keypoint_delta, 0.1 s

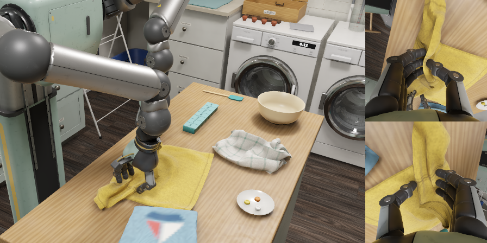R -92 677 841, -23 95 20, -74 -31 60, 38, tips 0 -29 145, 23 27 147, 0 27 146, -23 28 147. L -59 640 1044, -8 100 -2, 100 8 -3, 2, tips 0 9 143, 23 -9 145, 0 -11 146, -23 -8 146. Base. Camera 708, 3 50 87, 100 -6 0

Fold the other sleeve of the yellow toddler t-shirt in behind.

R499500500496499504503502498t500504500i500497500m500497500r500497500 L500500500495500500504500500t500497499i500500500m500502499r500500500 B500500500
